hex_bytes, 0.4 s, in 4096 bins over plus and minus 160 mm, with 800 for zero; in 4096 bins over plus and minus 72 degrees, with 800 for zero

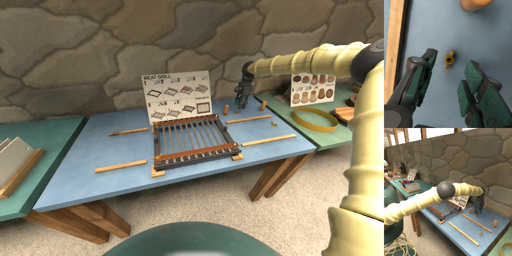R 330 452 773, 0 100 0, -21 0 98, 40. Base. Head 0 41. Camera 522, 0 65 76, 100 0 0

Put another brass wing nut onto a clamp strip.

816810960800800800A46800800800800800
